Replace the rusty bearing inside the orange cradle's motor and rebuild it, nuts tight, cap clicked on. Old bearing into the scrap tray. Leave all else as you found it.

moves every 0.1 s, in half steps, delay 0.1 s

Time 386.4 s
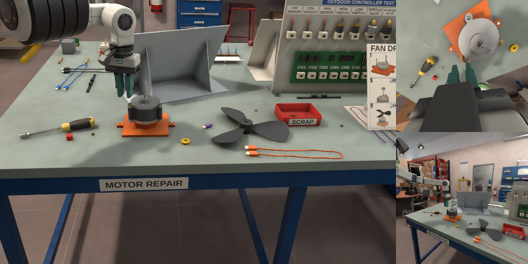C531 R446618499500600500599500485019e377549453

R468516487499464501500
R468518489499464501500
R468520489500464500500
R468524489500466500500
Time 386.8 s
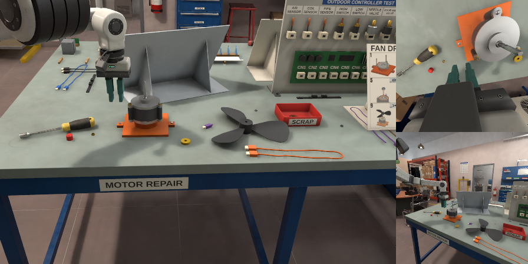C531 R439621497500600500599500512019e373553447

R469524488500466500500e484516471
R466526488500466500500e484512471
R466528488500464500500
R468530489500464500500
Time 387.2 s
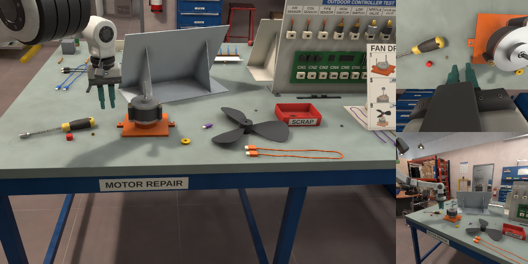C531 R432627494500600500593500536019e369556440

R469532488500466500500
R469534488500466500500
R469538488500466500500
R471542489500468500500
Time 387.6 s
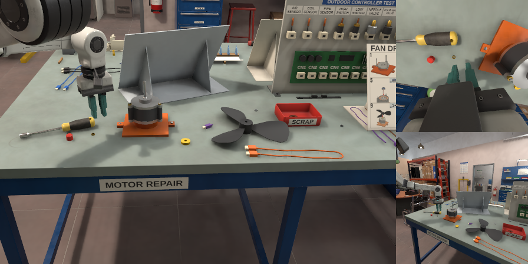C531 R425634492500600500581500559019e367562433

R476542492500474500500e498522477
R485532495500484500500
R493520498
R499510499501498501500
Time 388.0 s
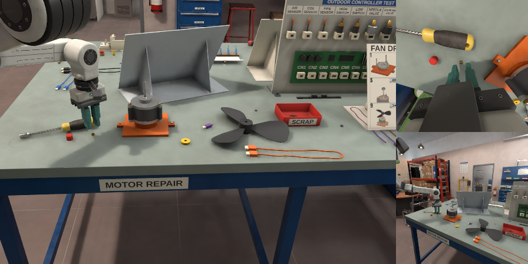C531 R421641491501600500571500571019e367566430

hold
R500500500500500500500
R500498500
R500500500
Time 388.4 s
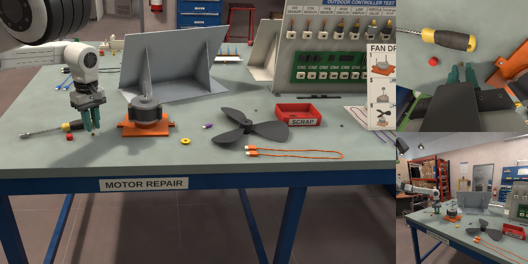C531 R421643490500600500570500572019e367566430

R500512500
R499524501
R500528500
R500524500
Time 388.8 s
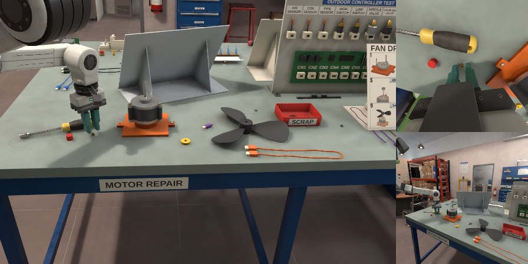C531 R421646491500600500570500571019e368568429

R500514500
hold
hold
R500500500500500500481
hold
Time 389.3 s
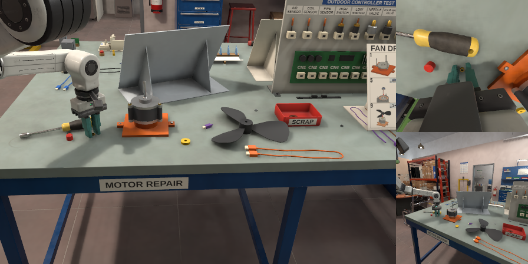C531 R421649491500600500570500571019e369569429

hold
hold
hold
hold
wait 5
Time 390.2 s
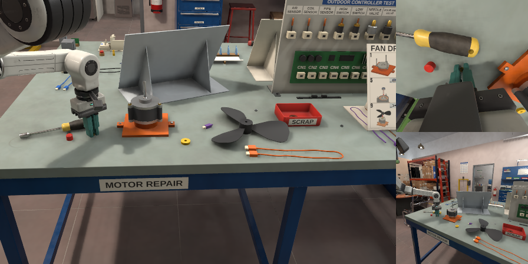C531 R421649491500600500570500572009e369569429

hold
R501482499
R503462500e491478505
R506440506e490468513
R514426512e494464523
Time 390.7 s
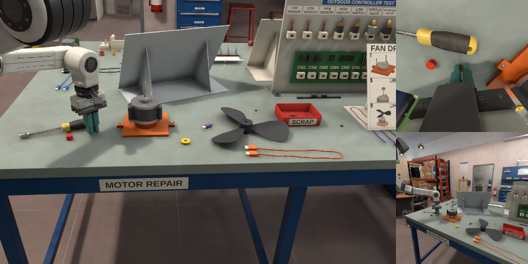C531 R421644491500600500570500572009e367566431

R529420522e505466537
R545420535e519466554
R557428545e531468567
R563438551e541472572
